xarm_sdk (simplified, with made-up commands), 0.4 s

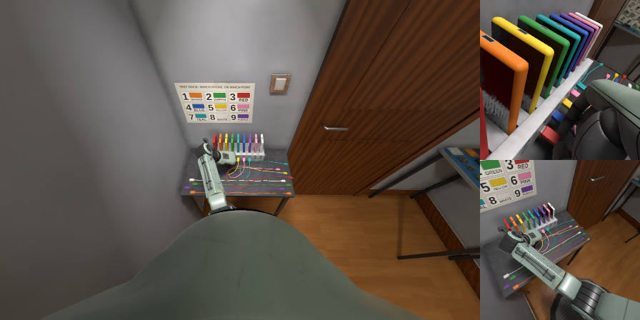R 671 93 810, 22 10 -97, 21 -98 -5, 1, tips 20 41 130, 24 69 131, 8 54 77, -14 52 68. Base. Camera 99 1 1644, 58 1 -82, 2 -100 0
arm.set_servo_cartesian([670.8, 93.0, 809.7, -176.9, -13.8, 11.2])
arm.set_gripper_position(6)
arm.move_thumb(19.5, 41.2, 129.6)
arm.move_index(24.2, 68.7, 131.0)
arm.move_middle(8.2, 53.6, 76.5)
arm.move_ring(-14.0, 51.6, 67.9)
base.move(0.0, 0.0, 0.0)

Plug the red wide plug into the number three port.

arm.set_servo_cartesian([683.2, 95.8, 810.4, -176.4, -14.0, 11.6])
arm.set_gripper_position(0)
arm.move_thumb(25.1, 60.7, 118.5)
arm.move_index(28.4, 51.5, 120.8)
arm.move_middle(8.2, 53.6, 76.4)
arm.move_ring(-13.5, 52.0, 67.4)
base.move(0.2, 0.0, 0.0)
